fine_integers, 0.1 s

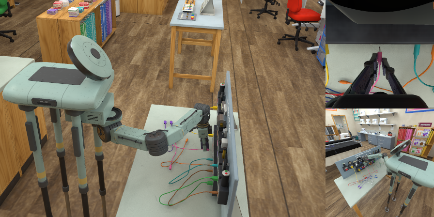R 741 98 79, 16 -1 -99, 0 -100 1, 11. Base. Camera 672 -1475 1259, -10 85 -52, 99 13 3
74142,9848,7940,31254,26,2595,1076,0,0,0

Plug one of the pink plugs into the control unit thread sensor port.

74176,9849,8012,31269,12,2617,0,-3,-1,-1
